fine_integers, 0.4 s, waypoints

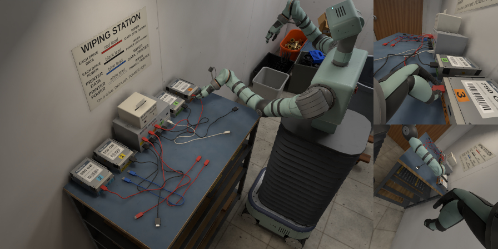R 418 -306 233, 16 -7 -98, 42 91 0, 19, tips 12 17 104, 12 61 105, 6 36 62. L 642 150 47, 79 11 -60, 21 -97 9, 1, tips 8 -31 102, 13 -52 104, 5 -38 53. Base. Camera -20 1256 1132, 38 -59 -71, -84 -54 0
41801,-30599,23274,6395,28973,-556,1873,1243,1736,10436,1243,6118,10526,560,3619,6208,64222,14954,4659,-27832,-3617,-13924,126,813,-3110,10224,1316,-5184,10447,544,-3808,5315,0,0,0

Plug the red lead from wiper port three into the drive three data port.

42043,-30608,23183,6395,28987,-579,1874,1219,1687,10418,1234,6099,10525,558,3625,6223,63894,15086,4310,-28097,-568,-13695,0,1746,-6264,8411,2040,-1848,8476,538,-3744,5310,-5,-7,-1
